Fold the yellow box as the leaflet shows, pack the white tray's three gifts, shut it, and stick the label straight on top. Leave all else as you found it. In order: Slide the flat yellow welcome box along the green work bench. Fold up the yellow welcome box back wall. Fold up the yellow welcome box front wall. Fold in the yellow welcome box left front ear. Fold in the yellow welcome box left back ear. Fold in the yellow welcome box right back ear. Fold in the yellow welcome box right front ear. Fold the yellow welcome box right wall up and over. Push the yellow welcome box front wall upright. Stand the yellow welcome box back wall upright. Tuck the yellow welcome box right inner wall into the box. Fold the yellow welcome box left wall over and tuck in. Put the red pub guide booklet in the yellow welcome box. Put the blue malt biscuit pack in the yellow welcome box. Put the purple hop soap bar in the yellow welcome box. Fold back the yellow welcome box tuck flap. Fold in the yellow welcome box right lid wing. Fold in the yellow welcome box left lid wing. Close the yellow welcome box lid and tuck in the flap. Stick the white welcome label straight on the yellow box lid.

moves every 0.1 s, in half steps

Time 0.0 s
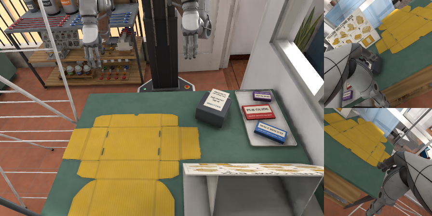C548 R415627444500600500499500400104t509490633i525612635m507613635r489613631e396634531 L517619441500600500501500600104t509510633i525388635m507387635r489387631e544635513

R502498501 L501498503
B505499499
B516497498
B530494496
B539492494
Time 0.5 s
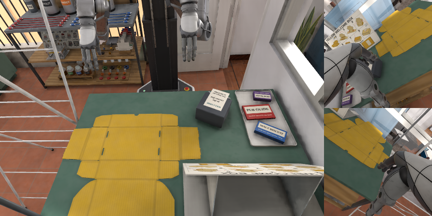C548 R413626437500600500498500400104t509490633i525612635m507613635r489613631e395634525 L514619433500600500502500600104t509510633i525388635m507387635r489387631e542635506

B541492493
B535493494
B522496497
hold
R504492515 L506494513
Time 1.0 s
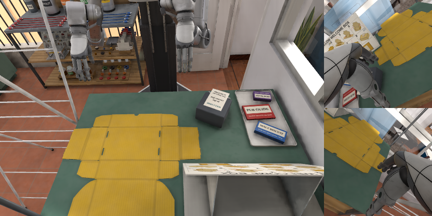C548 R408628424500600501497501400104t509490633i525612635m507613635r489613631e391634512 L509619418500600501503499600104t509510633i525388635m507387635r489387631e538635491

hold
hold
hold
hold
hold
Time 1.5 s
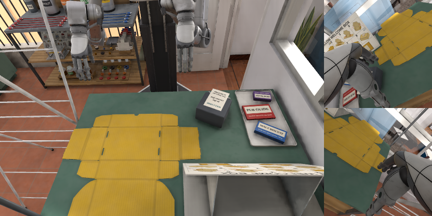C548 R408627424500600500497500400104t509490633i525612635m507613635r489613631e391634512 L510619419500600500503500600104t509510633i525388635m507387635r489387631e539635491

hold
hold
R502498501
R501498498t500501500i500499500m500499500r500499500 L499500497t500499500i500501500m500501500r500501500
R499494480497500501500t501504501i500495501m500495500r500495500 L496496478497502501500t501495501i500505501m500505500r500505500
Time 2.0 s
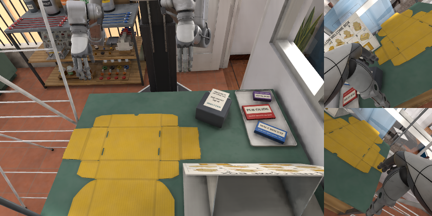C548 R408627425500600500497500400104t509490633i525612635m507612635r489613631e391634512 L510619419500600500503500600104t509510633i525388635m507388635r489387631e539635491

R497490457494502501500t501508500i500492500m500492500r500492500 L490494450493504500500t501492500i500508500m500508500r500508500e518488462
R497488433493502503500t502510500i500491500m500490500r500490500 L483492421488506499500t501491500i500509500m500510500r500510500e554476433
R495486417493502503500t502510500i500491500m500490500r500490500 L479492402485508497500t502490500i500509500m500510500r500510500e579462413
R493482409491502503500t502509500i500491500m500489500r500490500 L478490392484508499500t502490500i500509500m500511500r500510500e569456414
R493480406489504502500t502510500i500490500m500489500r500490500 L478488392483508501500t502490500i500510500m500511500r500510500e536460428
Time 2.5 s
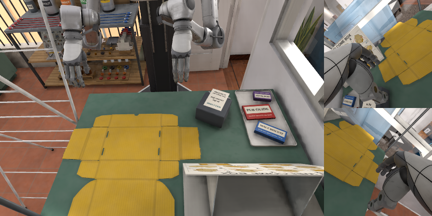C548 R407624403498600494495494400073t511506634i525595636m506595635r489596631e391631497 L505617394502599490509510599073t511493634i525404636m506405635r489404631e551628474

R492480408489504502500t502510500i500490500m500489500r500489500 L474488394483508501500t502490500i500511500m500511500r500511500e510466442
R492480408488502504500t502511500i500489500m500490500r500489500 L474488394483508501500t502490500i500511500m500510500r500511500
R491480405488502504500t502511500i500489500m500490500r500489500 L475488392483508501500t502489500i500511500m500510500r500511500
R492482403488504504500t502510501i500489500m500490500r500490500 L477490394483508501500t502490500i500510500m500511500r500510500
R494482405488504504500t501508501i500495500m500495500r500495500 L478490392483508501500t501491501i500505500m500505500r500505500
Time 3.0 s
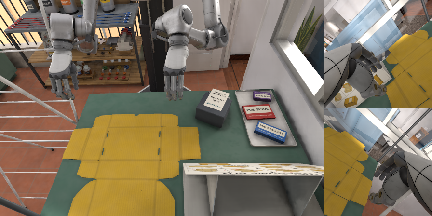C548 R405619377496599486493486401040t514523634i525578636m506579635r489579631e392625479 L498615364502597477517522596039t514477634i525422636m506422635r489421631e551618458

R494480405488504504500t500502500i500495500m500495500r500495500 L477490391481508499500t500498500i500505500m500505500r500505500
R494480405488502504500t500503500 L475488392481508499500t500498500
R492480403488502504500t500505498i500496499 L474488394481508499500t500495499i500504499
R491480405488504504500t500501500i500499500 L475488392483508501500t500501500i500501500e479452448
R493480406486504503500t500500501 L475490392483508501500t500499500i500501500m500501500e475446447
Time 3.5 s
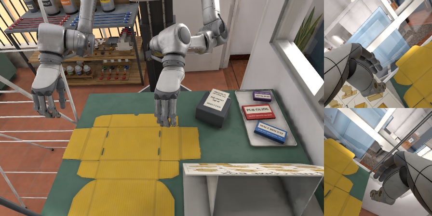C548 R403615351493597478490477403031t515527634i525574635m506575635r489575631e394616463 L492612334502593464524534591032t515474634i525426635m506425635r489425631e545607444

R494482407486502503500t500499501i500501500 L477490394481508499500t500501500i500499500m501500500e467442449
R494482412489502502500 L475488397481508499500m500499500e471430447
R493482421491502503500 L478490406483508501500i500499500m500499500e468430450
R494484433491502503500 L485490421486506500500
R498490460492502502500 L491492456490504501500m500501500
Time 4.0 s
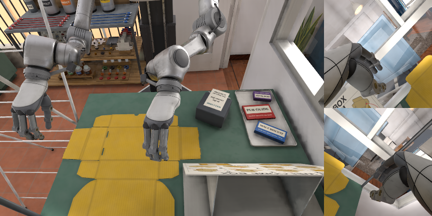C548 R402611329490595471489470405032t515527635i525575635m506575635r489575631e398605449 L487611308500588453529545584033t515474634i525425635m507424635r489425631e537590431

L497494486
hold
L501496506
hold
hold
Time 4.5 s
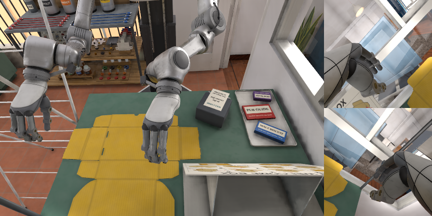C548 R402611328490595469489468406032t515527635i525575635m506575635r489575631e398604448 L487610308500588452530546584032t515474634i525425635m507425635r489425631e536589431

hold
L501496506
hold
hold
hold
hold
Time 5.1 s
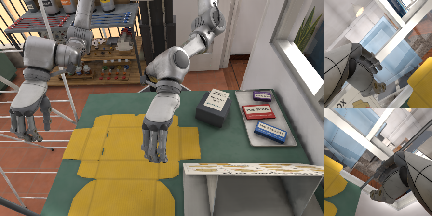C548 R402611328490595469489468406032t515527635i525575635m506575635r489575631e398604448 L487610308500587452530546584032t515474634i525425635m507425635r489425631e536589431

R502500501 L501500503
R502506501e499504494 L501508503e493502496
R501518503e499516494 L502518504e495516497
R501530503e502530494 L503530502e495528497
R501540503e503538495 L502540501e492536497
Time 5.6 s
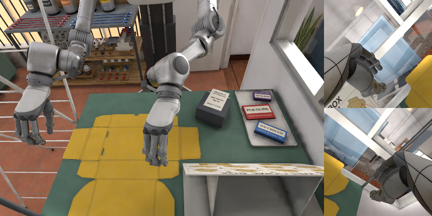C548 R402617328490595469489468406032t515527635i525575635m506575635r489575631e398608448 L487616308500588452530546584032t515474634i525425635m507425635r489425631e536593431

R502550501e504542498 L501552503e491542499
R501548503e504542498 L501550503e491540499
R502546504e504540498 L502546504e491538499
R502538504e502536497 L502536504e492536497
R502538504e502536494 L502538504e492536497
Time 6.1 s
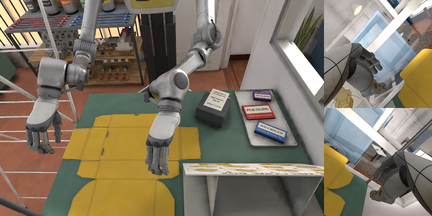C548 R402628328490595469489468406032t515527635i525575635m506575635r489575631e398620449 L487627308500588452530546584032t515474634i525425635m507425635r489425631e536605431

R501536503e502536494 L501536503e493536496
R502538501e502538494 L501538503e495536497
R502538501e503538495 L502538504e495538497
R501540503e503538495 L502540504e494538498
R501538503e503538495 L501538503e492536497
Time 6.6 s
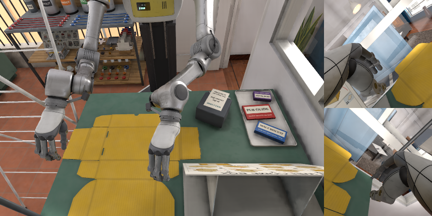C548 R401640328490595469489468406032t515527635i525575635m506575635r489575631e398631449 L487640308500588452530546584032t515474634i525425635m507425635r489425631e536616431

R501540503e503538495 L501540503e492536497
R502538501e502536494 L501538503e495536497
R502538501e501538496 L503540502e495538497
R502542504e502540497 L503542502e494540498
R502540504e502540497 L501540503e492538497
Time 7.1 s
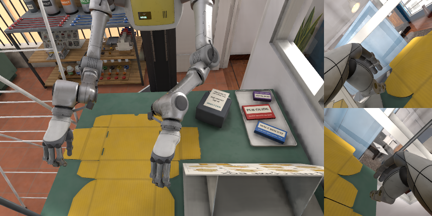C548 R402652328490595469489468406032t515527635i525575635m506575635r489575631e398643449 L487651308500588452530546584032t515474634i525425635m507425635r489425631e536627431

R501530503e502536494 L501530503e495534497
R502518501e501524491 L501518503e496524495
Re502510494 Le496510495
hold
R501496503
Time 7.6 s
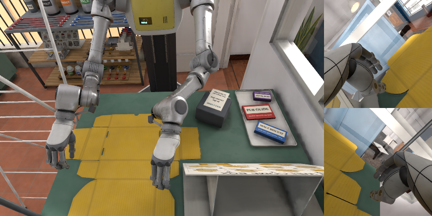C548 R402655328490595469489468406032t515527635i525575635m506575635r489575631e398649448 L487655308500587452530546583032t515474634i525425635m507425635r489425631e536634430

hold
hold
R501516503 L502510501
R501532503 L502522501
R498544503499502502500 L502534501
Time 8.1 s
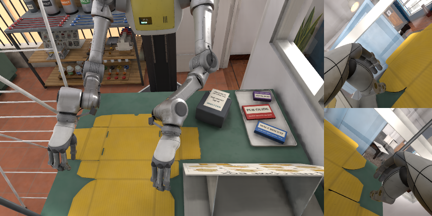C548 R401660328490595469489468406032t515527635i525575635m506575635r489575631e398650449 L487658308500588452530546584032t515474634i525425635m507425635r489425631e535634431

R498548503 L502540501500502500500
R501540503 L501536503
R502524501 L502530504
R501510503 L502520504
Rt500499500 L501514503
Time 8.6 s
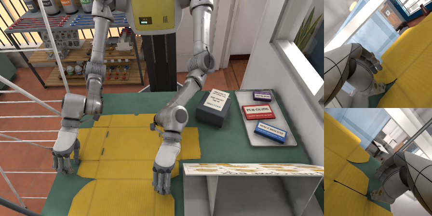C548 R401667328489594469488468406030t515528634i525575635m506575635r489575631e399652451 L487666308499588452530546583032t515474634i525425635m507425635r489425631e533636432

hold
Lt500501501
Rt499497500
Rt499496500
R502504501
R508504503499496497500 L491504506t499503501
R512502508498492496500t499496501 L484504513
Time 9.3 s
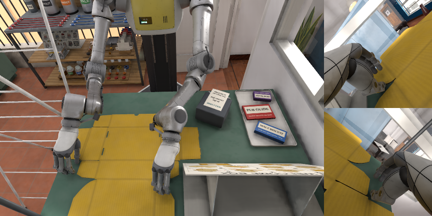C548 R402667329491594469490468406030t515528633i525575635m506575635r489575631e399652452 L485666308499588452531546583029t515471634i525425635m507425635r489425631e532636432

R504502515498498499500t499495501 L481504518
R492502519501506503500 L484504523t499506501
R487502523504512505500t499493501 L486502529
R484504528506512506500 L487504534t499508501
R484504535506512506500t499493501 L488504540
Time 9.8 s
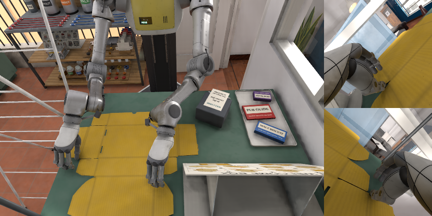C548 R400667333487595470486469406030t515529633i525575635m506575635r489575631e399655454 L481666314499587451531546583029t515470634i525425635m507425635r489425631e533641436

R486504539504510505500t499492502 L490504544t499509501
R491504542502508504500 L495504544
R496504543t498492501 L497504544t498509500
R498506539503502502500t498491501 L501504539t498509500e519518515
R499506531t498490501 L502504530t498510501e521510509
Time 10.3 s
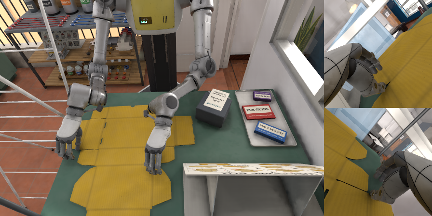C548 R398667344483595473481470406030t515529634i525575635m506575635r489575631e398660461 L479666325499587451530547583032t515473633i525425635m507425635r489425631e537648441

R499506519 L503504517e512504503
Le504500501
Rt498489501
hold
hold
Rt498488501 Le517488489
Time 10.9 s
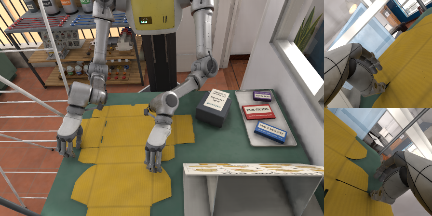C548 R398667345482595473481470406031t515528634i525575635m506575635r489575631e398661462 L480666326499587452531546583031t515473634i525425635m507425635r489425631e539649442

Le534472477
Lt498509501e543462471
L501506503e540458472
Rt498488502 Le536456471
L502506501e524464478
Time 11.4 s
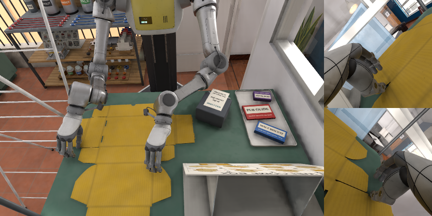C548 R398667345482595473481470406032t515527634i525575635m506575635r489575631e398661462 L479666326499587451530547583032t515473634i525425635m507425635r489425631e549639435

Le508484491
Lt498509502
hold
hold
R499508516 L503508514
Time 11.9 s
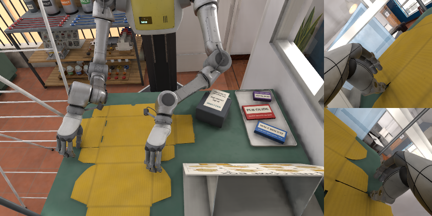C548 R398667345482595473481470406032t515527635i525575635m506575635r489575631e398661462 L479666326499587452530546583032t515473635i525425635m507425635r489425631e551637434

R499508531 L503508528
R501508549500502500500t498488500 L502506547t498511501
R501508560 L503506557t498512500e527522520
R502508566 L503506564e529522522
R500508565 L503508564e526522522
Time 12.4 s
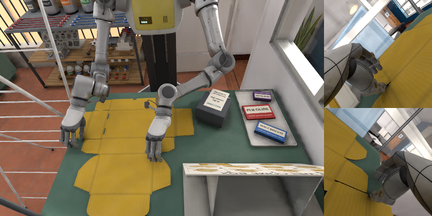C548 R398667357482595473480470407033t514526634i525575635m506575635r489575631e397666471 L480666338499587451530547583032t515474634i525425635m507425635r489425631e557641438

R502508566 L502508562e522524524
R502508566502502501500 L501508563e521524523
R502508566 L503508564e519522525
R501508563 L502508562e518522524
R502508554t498490502 L501508553e514518522
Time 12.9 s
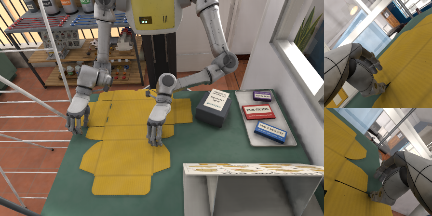C548 R398667373482595473480470407033t515526634i525575635m506575635r489575631e396672483 L480666354499587451530547583032t515474634i525425635m507425635r489425631e563647444

R500508543 L501508542
R501508524 L501508524
hold
hold
R502508516 L503508514t498510502
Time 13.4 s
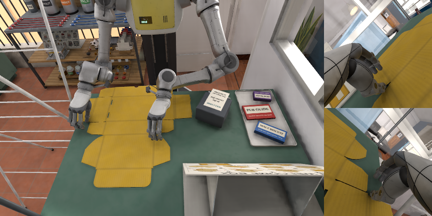C548 R398667379482595473480470407031t515528634i525575635m506575635r489575631e395674487 L480666359499587451531546583032t515474634i525425635m507425635r489425631e565649446

R504508529500498500500 L506508528
R509508544499496497500t498487501 L509506544
R512508554499494497500e492514548 L512506554
R516508559498490496500t498486501 L516508556
R519508558496488495500 L518508555e526514527
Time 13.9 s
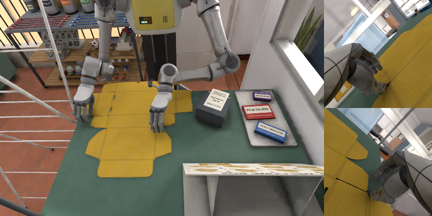C548 R400667390484595471484469406031t515528634i525575635m506575635r489575631e394677497 L482666369499587451530547583031t515472635i525425635m507425635r489425631e569652451

R520508557497488493500 L520508557e527512528
R521508555497488493500 L521508555t498512500e527514528
R518508548497488493500 L518508548t498512500e523512527
R515508539499490494500 L516506537t498513500e517510521
R507508522t498487501 L509506523e510506514
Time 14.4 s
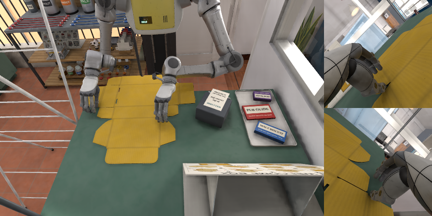C548 R405667401492594467491467406032t515527634i525575635m506575635r489575631e392679510 L486666381499587451530547583032t515474634i525425635m507425635r489425631e575655458

R503508509 Lt498511501e504504505
hold
L502508501
hold
R500508500
Rt498486501 L501508498t498510502 B499500500
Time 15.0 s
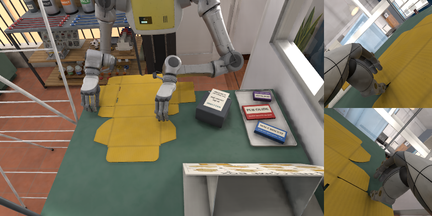C548 R405667403493594467492467406032t515527634i525575635m506575635r489575631e392679511 L487666383499588452530546583033t515474634i525425635m507425635r489425631e575655458

R499508497 L501508496 B497500500
R501508496t498487501 L502508494 B496500500
R500508493 L501508491t498509501 B495500500
R499508490 L501508488 B494500500
R501508488 L502508487 B493500500
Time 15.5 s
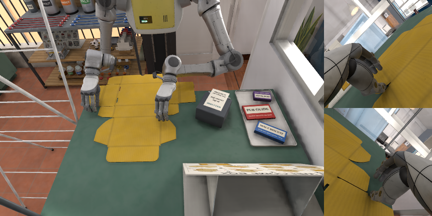C548 R405667403493594467492467406032t515527634i525575635m506575635r489575631e392679511 L487666383499588452530546583033t514474635i525425635m507425635r489425631e575654459

R500508486 L503508485 B493499500
R501508484 L502508482 B492499500
R499508483t498488501 L502508479 B490500500
R499508480 L500510478 B489500500
R499508480 L501510477t499508500 B489500500
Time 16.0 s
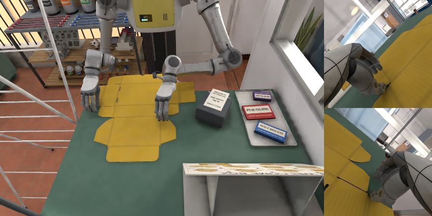C548 R405667403493594468492467406033t515526634i525575635m506575635r489575631e392678511 L487666383499588452530546583033t514474635i525425635m507425635r489425631e574653462

R500508478 L499508476e498492492 B488500500
R499508476t498489502 L501508474e499490490 B487500500
R501508474 L502508472e497492491 B486499500
R499508473 L500508471t499507501e494496491 B485499500
R498508470 L501508469e494496491 B485500500
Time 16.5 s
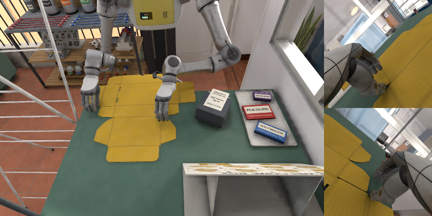C548 R405667403493594468492467406032t515527634i525575635m506575635r489575631e393677512 L487666383499588452530546583033t514475634i525425635m507425635r489425631e573651466

R498508470t498489501 L501508469e494494491 B485500500
R499508468 L499508468t499506501e492494490 B484500500
R498510470 L501508467e491494489 B483499500
R499510468 L501508467e491494489 B483499500
R498508467 L499508466e489494491 B483500500
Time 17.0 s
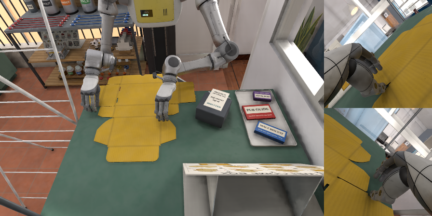C548 R405667403493594468492467406032t515527634i525575635m506575635r489575631e393675514 L487666383499588452530546583032t515474634i525425635m507425635r489425631e571648471

R498508467 L499508466t499506501e488494489 B483500500
R499508466 L500508464e488494489 B483499500
R499508466 L500508464e488494489 B482499500
R497508465 L498508463t499505501e486494488 B482500500
R498508467t498490500 L499508466e486494488 B482500500
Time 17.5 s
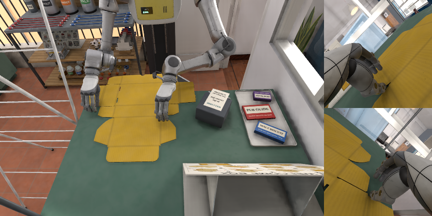C548 R405667403493594468492467406032t515527634i525575635m506575635r489575631e394672515 L487666383499588452531546583033t515474634i525425635m507425635r489425631e568645476

R498508467 L499508466e485494490 B483500500
R498508467 L499508466t499505501e485494490 B483499501
R498508467 L499508466e483494489 B483499501
R499508468 L499508466t499504501e483494489 B483500500
R499508468 L501508467e482494491 B483500500
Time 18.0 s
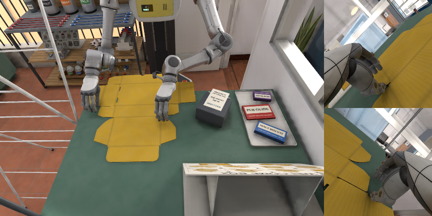C548 R405667403493594468492467406033t515526633i525575635m506575635r489575631e395669518 L487666383500588452530546584032t515474634i525425635m507425635r489425631e565642482

R498506470t498491502 L501508467e482494491 B484500500
R498506470 L499508468 B485499500
R499508473 L501508469 B485499500
R499508473 L500508471 B485500500
R498508474 L499508473 B486500500
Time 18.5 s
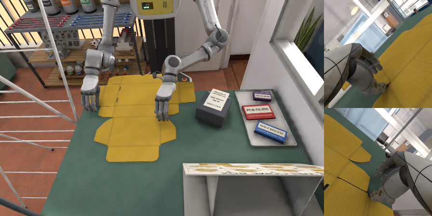C548 R405667403494594468492467406032t515527634i525575635m506575635r489575631e396666520 L487666383500588452530546584032t515473634i525425635m507425635r489425631e561639487

R498508474t498491501 L501508474 B487500500
R498508477 L499508476 B488500500
R499508480 L501508477 B489500500
R499508480 L500508478 B490499500
R498508482 L499508480 B490499500
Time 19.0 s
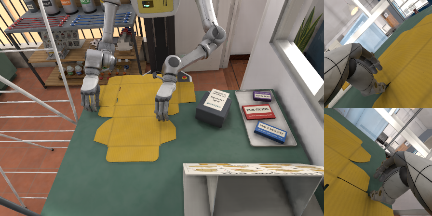C548 R405667403493594468492467406032t515527634i525575635m506575635r489575631e397663521 L487666383499588452530546583032t515473634i525425635m507425635r489425631e557637491

R498508484 L499508483 B491500500
R497508486 L500508486 B492500500
R499508487 L500508486 B494500500
R499508490 L501508488 B494500500
R498508492 L499508490 B495500500
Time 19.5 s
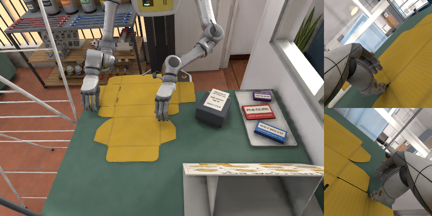C548 R405667403493594467492467406032t515526634i525575635m506575635r489575631e397661522 L487666383499588452530546583032t515474634i525425635m507425635r489425631e554636493

R499508494 L500508493 B496500500
hold
R498508499 L499508497 B499500500
hold
hold
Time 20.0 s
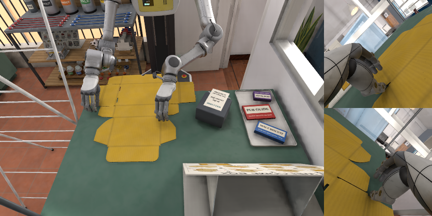C548 R405667403493594467492467406032t515527634i525575635m506575635r489575631e398661523 L487666383499588452530546583032t515473634i525425635m507425635r489425631e554636494

R502474501 L504484493500500500500
R508450506 L510470485
R534446525504498498500t500499500 L518468488503500507500t500501500
R563462549509496497500t501506499 L524474499506502513500t501497499
R581476559511496498500t501507499 L529480507508504517500
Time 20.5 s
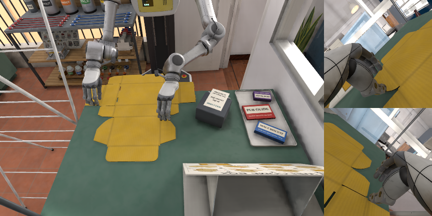C548 R412658408495595470493470405038t514521635i525575635m506575635r489575631e399661521 L489661380495589454529545584035t514476635i525425635m507425635r489425631e557632493

R587490560513496499500 L533490512508504520500
R587498560514496497500e534510503 L534496513510504521500t500499500
R585500559515496496500t500501500e512502501 L538498515512502522500
R587500560515496496500t500501500e508500498 L537498517512504522500
R581504559514494497500e501498496 L537498517512504522500
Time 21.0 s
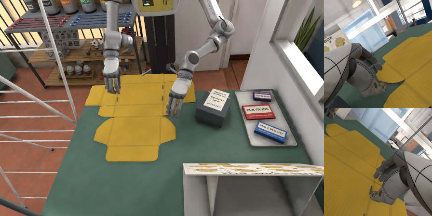C548 R434657424498598481495481402033t514526634i525575635m506575635r489575631e406663523 L498660384477590463523542588032t515474634i525425635m507425635r489425631e569632496

R559524544511496498500e498504506 L538498518512504522500
R534544525e501512517 L537500517512504522500
R516548513504498498500 L535500516510504521500
R506542506 L533500515511504519500
R501530503498500499500 L529500514511502517500
